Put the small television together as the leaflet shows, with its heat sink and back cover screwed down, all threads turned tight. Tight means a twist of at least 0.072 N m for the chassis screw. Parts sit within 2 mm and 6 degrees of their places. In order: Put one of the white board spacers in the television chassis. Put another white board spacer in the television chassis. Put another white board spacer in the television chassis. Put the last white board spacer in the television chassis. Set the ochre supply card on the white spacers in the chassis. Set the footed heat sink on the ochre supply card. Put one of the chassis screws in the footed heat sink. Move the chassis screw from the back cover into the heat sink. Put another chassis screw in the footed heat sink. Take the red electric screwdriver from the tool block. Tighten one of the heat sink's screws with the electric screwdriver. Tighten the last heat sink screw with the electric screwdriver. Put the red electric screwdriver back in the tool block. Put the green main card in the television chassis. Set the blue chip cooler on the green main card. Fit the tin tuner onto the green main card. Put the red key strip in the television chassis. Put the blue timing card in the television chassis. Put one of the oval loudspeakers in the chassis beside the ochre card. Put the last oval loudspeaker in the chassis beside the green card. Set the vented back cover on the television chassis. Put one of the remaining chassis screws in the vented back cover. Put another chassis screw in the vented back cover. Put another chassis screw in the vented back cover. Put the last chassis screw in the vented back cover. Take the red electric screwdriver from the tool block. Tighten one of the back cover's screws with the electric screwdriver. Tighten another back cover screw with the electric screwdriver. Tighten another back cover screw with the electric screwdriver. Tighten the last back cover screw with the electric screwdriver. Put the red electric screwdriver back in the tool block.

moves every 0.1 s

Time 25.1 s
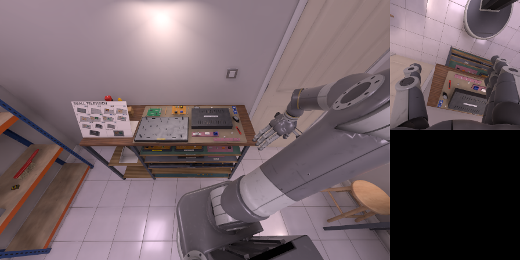C550 R608650357500600500403500474152t500408676i530590678m500590678r470590678e566530283 E484550

hold
B504500496
B515500487
B530499474
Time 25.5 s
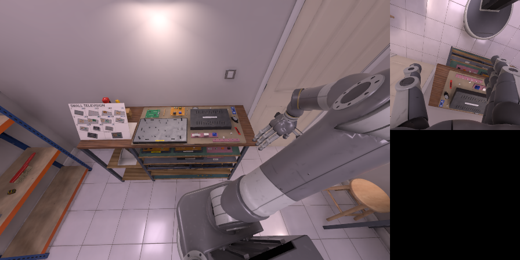C550 R608649358500600500403500474152t500408676i530590678m500590678r470590678e566530283 E484550

R500501503 B543499463
B552498456
B557497451
B558497450
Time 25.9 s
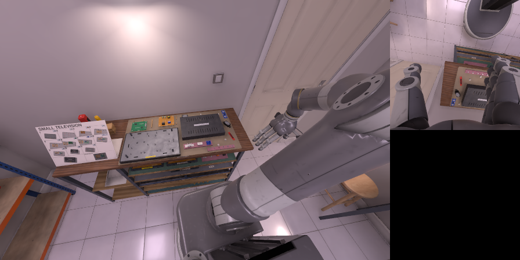C550 R608650357500600500403500474152t500408676i530590678m500590678r470590678e566530281 E484550

B554498455
B547498460
B536499468
B523499481
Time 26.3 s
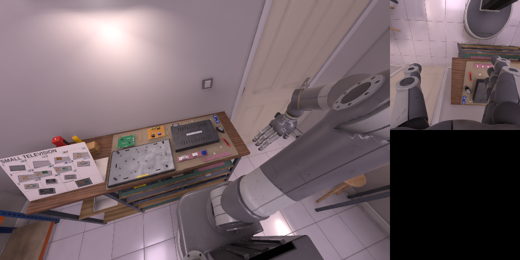C550 R608650357500600500403500474152t500408676i530590678m500590678r470590678e566530282 E484550

R500499498
hold
hold
R500500500
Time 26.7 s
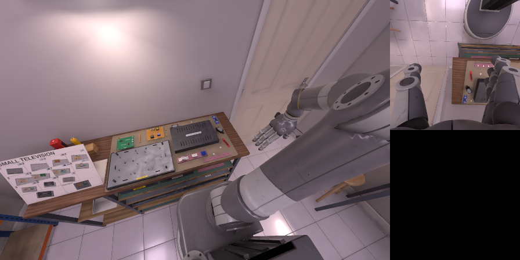C550 R608650357500600500403500474152t500408676i530590678m500590678r470590678e566530284 E484550

hold
hold
hold
hold
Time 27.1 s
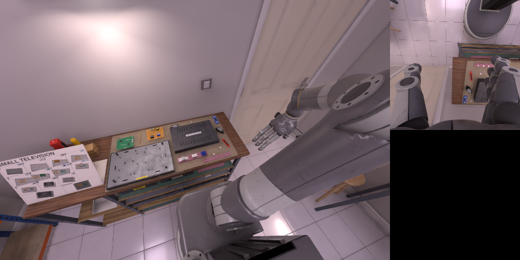C550 R608650357500600500403500474152t500408676i530590678m500590678r470590678e566530283 E484550

hold
E503500
E520501
E550502
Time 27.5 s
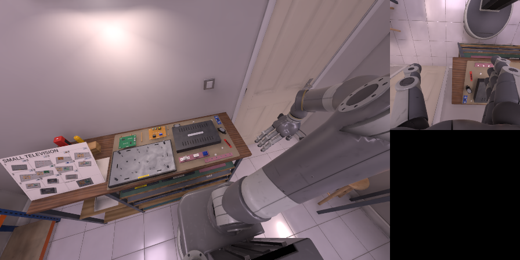C550 R614650352500600500402500478152t500408676i530590678m500590678r470590678e568530280 E487551

E584503
E610504
E621504
E614504
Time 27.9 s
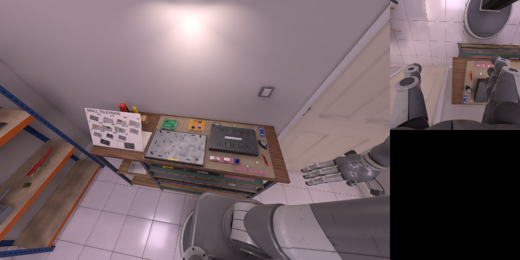C551 R655649288500600500403500524152t500408676i530590678m500590678r470590678e582530244 E513551

E590503
E555502
hold
hold
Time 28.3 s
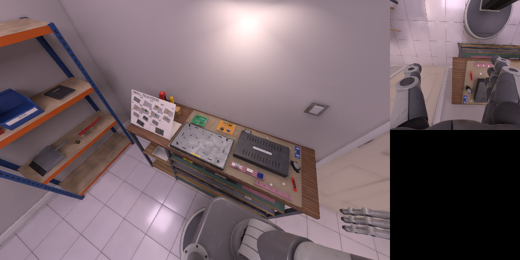C552 R664649248500600500412500547152t500408676i530590678m500590678r470590678e583530223 E528552

hold
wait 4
Ri500506497r500506497
Ri500517492r500517492
Ri500522488r500522488
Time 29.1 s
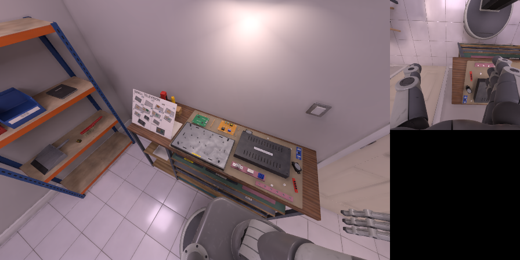C552 R664649247500600500412500548152t500408676i530596676m500590678r470596676e582530222 E528552

Ri500523487r500523487
Ri500518488r500518488
Ri500514489r500514489
hold
